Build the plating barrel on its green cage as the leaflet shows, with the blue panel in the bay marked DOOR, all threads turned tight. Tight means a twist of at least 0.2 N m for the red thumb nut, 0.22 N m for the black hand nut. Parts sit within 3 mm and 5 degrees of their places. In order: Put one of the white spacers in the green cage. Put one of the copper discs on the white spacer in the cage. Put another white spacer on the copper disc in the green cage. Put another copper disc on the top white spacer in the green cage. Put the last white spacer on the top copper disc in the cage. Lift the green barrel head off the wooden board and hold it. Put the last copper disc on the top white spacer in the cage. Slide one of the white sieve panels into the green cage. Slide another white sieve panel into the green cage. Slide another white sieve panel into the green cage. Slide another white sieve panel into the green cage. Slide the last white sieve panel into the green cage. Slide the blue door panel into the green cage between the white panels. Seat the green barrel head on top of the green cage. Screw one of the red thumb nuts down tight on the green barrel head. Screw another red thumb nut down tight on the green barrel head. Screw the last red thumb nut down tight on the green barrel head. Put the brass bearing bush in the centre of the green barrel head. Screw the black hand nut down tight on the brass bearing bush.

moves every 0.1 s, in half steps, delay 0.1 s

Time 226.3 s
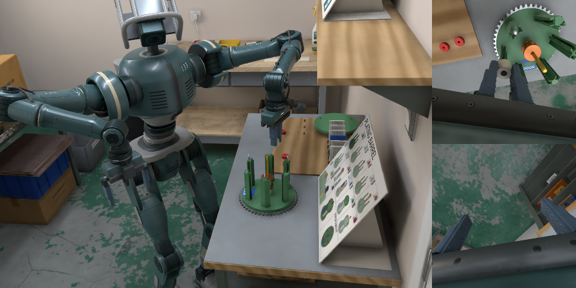C530 R420683506501600500579499561110e349605513 L536676555500600500439500421021e561615628

L460464437
L470472454
L483484475
hold
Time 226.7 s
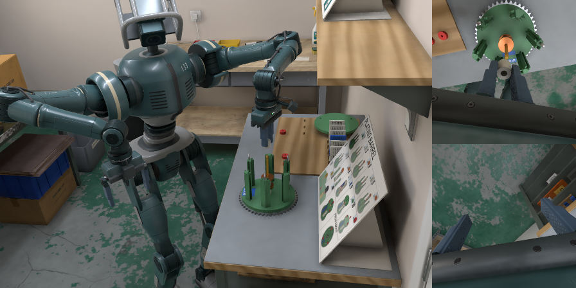C530 R420683506501600500579499561110e349605513 L528669543500600500439500421021e556612613

hold
hold
L500522500
L500542500499500498500e503514497
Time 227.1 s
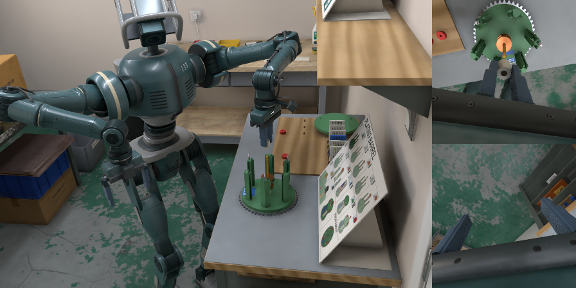C530 R420683506501600500579499561110e349605513 L528669542500600499439499421021e556612612

L502542499e501508497
L500528500e501508497
L500520500
L500516500
